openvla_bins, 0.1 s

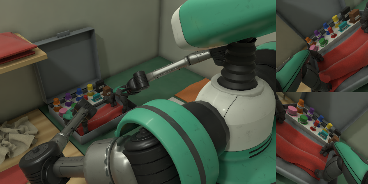R -87 70 1249, -9 82 57, -69 -47 56, 50, tips 15 16 124, 24 82 126, 6 81 125, -10 40 65, -21 40 58. L -240 145 1140, -3 76 65, 63 52 -57, 75, tips 15 0 124, 24 -88 125, 6 -93 125, -10 -40 66, -22 -39 60. Base. Camera 789, 0 -83 -56

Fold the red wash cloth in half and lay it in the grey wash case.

127 128 129 128 128 128 187 128 126 128 128 127 128 128 129 129 128 128 128 128 128 128 127 127 129 127 128 128 222 128 128 128 128 128 128 128 129 128 128 128 128 128 128 128 128 128 128
